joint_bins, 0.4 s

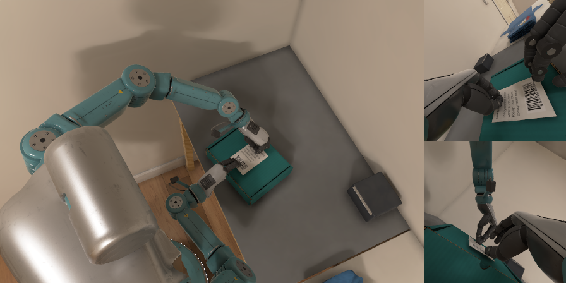R joints 35 4 -91 84 -62 -94 105, 454 23 101, 82 -5 -57, 56 -15 82, 18, tips 15 30 125, 21 63 125, 4 63 125. L joints 80 17 -107 59 127 -27 -53, 566 15 79, 5 -13 -99, -35 93 -14, 0, tips 14 -44 122, 22 -50 125, 4 -49 124. Torso joints 344. Base. Camera 89 -273 1254, 30 32 -90, 73 -68 0

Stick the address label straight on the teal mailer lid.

128 128 122 132 128 121 128 50 128 128 128 128 128 128 128 128 128 127 128 128 127 128 128 127 0 129 127 128 127 129 128 128 129 128 129 128 128 128
